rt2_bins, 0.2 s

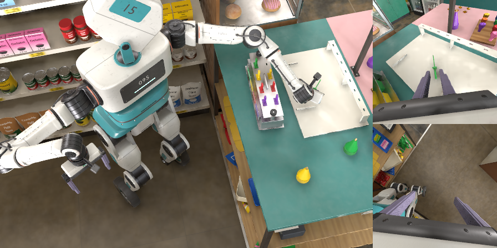R 260 -360 287, 0 0 -100, 0 -100 0, 128. L 494 643 78, -17 65 -74, 97 24 -1, 30. Base. Camera 1011 -457 1728, -41 30 -86, 66 75 -6

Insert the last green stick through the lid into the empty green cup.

0 128 128 128 128 128 128 0 128 130 118 128 128 126 196 128 128 128
